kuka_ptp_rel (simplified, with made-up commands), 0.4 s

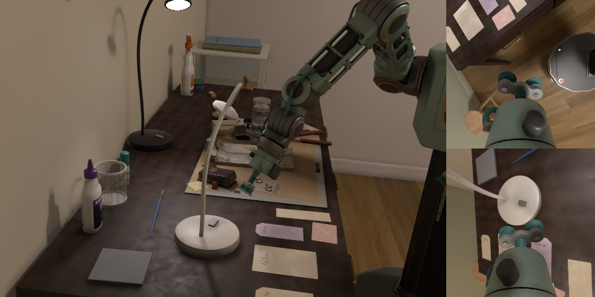R joints 127 -4 -27 102 -16 9 -126, 636 -407 103, 56 -19 -81, -73 -58 -37, 40. L joints 140 10 48 123 21 -11 89, 435 -7 181, 15 -38 -91, -90 33 -28, 40. Torso joints 575. Camera 1548 79 642, -79 -48 -39, -54 84 6

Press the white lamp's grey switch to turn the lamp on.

R: PTP_REL {A1 -3.75, A2 4.30, A3 -2.18, A4 -5.85, A5 -7.39, A6 0.65, A7 -12.14}
